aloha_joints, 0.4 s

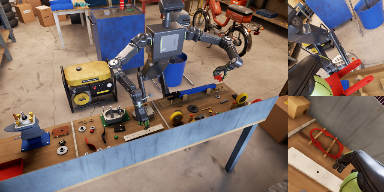R joints 55 59 -67 77 64 -43 19, 576 -407 66, 0 0 -100, 100 4 0, 52, tips 15 13 124, 23 80 125, 6 80 125, -10 40 66, -22 39 60. L joints 70 60 -76 86 108 -111 -131, 379 353 144, 0 -1 -100, 94 33 0, 45, tips 15 -14 125, 24 -75 126, 7 -75 125, -10 -43 56, -22 -41 51. Torso joints 441. Base. Camera 1438 -772 1089, -71 30 -64, 37 93 1
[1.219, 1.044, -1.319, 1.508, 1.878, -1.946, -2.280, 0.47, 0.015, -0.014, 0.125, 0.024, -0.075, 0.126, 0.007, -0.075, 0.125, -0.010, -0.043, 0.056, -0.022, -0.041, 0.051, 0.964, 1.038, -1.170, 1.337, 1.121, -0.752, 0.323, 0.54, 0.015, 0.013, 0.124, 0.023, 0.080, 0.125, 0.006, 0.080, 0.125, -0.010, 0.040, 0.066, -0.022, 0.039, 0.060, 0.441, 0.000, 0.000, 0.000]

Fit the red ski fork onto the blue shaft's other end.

[1.314, 0.986, -1.566, 1.573, 1.792, -1.893, -2.525, 0.32, 0.018, -0.043, 0.118, 0.023, -0.061, 0.123, 0.006, -0.060, 0.121, -0.011, -0.042, 0.056, -0.021, -0.041, 0.052, 0.965, 1.039, -1.169, 1.338, 1.121, -0.753, 0.323, 0.54, 0.015, 0.013, 0.124, 0.023, 0.080, 0.125, 0.006, 0.080, 0.125, -0.010, 0.040, 0.066, -0.021, 0.039, 0.060, 0.441, 0.000, 0.000, 0.000]
